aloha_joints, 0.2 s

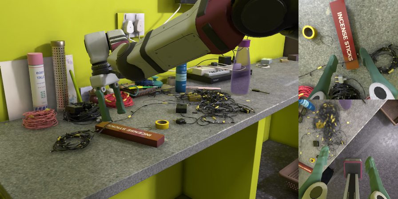R joints 89 12 33 -157 105 -145, 620 -51 300, 22 12 -97, -31 -93 -18, 100. L joints 34 51 58 56 -111 -129, 425 501 67, -12 -23 -97, -88 47 0, 62. Torso joints 699. Camera -392 372 355, 96 3 -29, 3 -100 0
[0.600, 0.888, 1.019, 0.981, -1.942, -2.248, 0.62, 1.552, 0.215, 0.577, -2.742, 1.831, -2.527, 1.00, 0.699]

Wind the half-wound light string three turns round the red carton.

[0.602, 0.889, 1.016, 0.980, -1.944, -2.251, 0.62, 1.552, 0.215, 0.576, -2.742, 1.830, -2.527, 1.00, 0.699]
